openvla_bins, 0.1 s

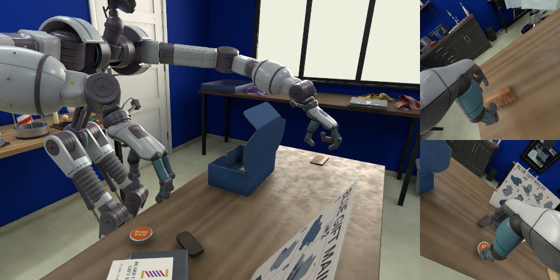R -151 118 665, -1 95 31, 84 18 -51, 75, tips 21 10 153, 30 106 155, 5 106 155. L 474 29 1135, 0 95 32, -81 -19 56, 34, tips 23 -20 139, 23 -96 141, 8 -54 93. Base. Camera 461, 1 -94 -33

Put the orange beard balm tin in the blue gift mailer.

123 140 124 130 128 127 161 128 128 128 128 128 128 128 128 128 128 128 128 128 128 128 74 128 128 128 128 128 128 128 128 128 128 128 128
